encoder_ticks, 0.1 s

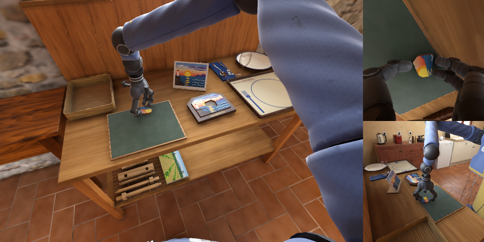R joints 106 2 -117 88 -64 16 -161, 759 157 29, 0 0 -100, 93 -38 0, 48, tips 0 -36 159, 15 35 160, -15 34 161. Torso joints 582. Camera 136 -6 626, 66 -4 -75, -5 -100 0
3251,2067,718,3051,1320,2236,212,48,0,-36,159,15,35,160,-15,34,161,582

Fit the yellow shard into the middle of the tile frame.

3248,2067,716,3052,1323,2230,212,48,0,-36,159,15,35,160,-15,34,160,582
